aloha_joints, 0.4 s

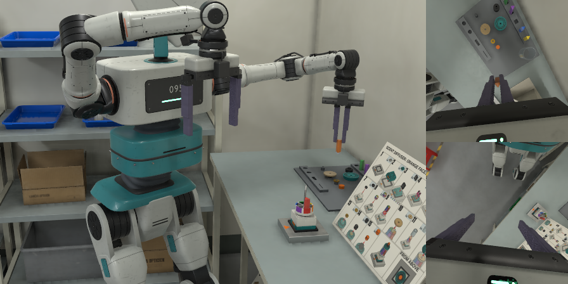R joints 133 22 -104 85 -51 98 -120, 431 -92 1166, 0 0 -100, 0 100 0, 128. L joints 110 86 -95 102 93 -105 -40, 371 495 1004, -1 2 -100, 82 57 0, 15. Torso joints 352. Base. Camera 1350 -830 1514, -74 60 -31, 62 78 1
[1.915, 1.507, -1.658, 1.772, 1.629, -1.828, -0.699, 0.12, 2.316, 0.388, -1.814, 1.477, -0.898, 1.703, -2.094, 1.00, 0.352, 0.000, 0.000, 0.000]

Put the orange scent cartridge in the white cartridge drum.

[2.002, 1.226, -1.746, 1.790, 1.752, -1.765, -1.144, 0.05, 2.319, 0.387, -1.813, 1.470, -0.895, 1.709, -2.097, 1.00, 0.350, 0.000, 0.000, 0.000]
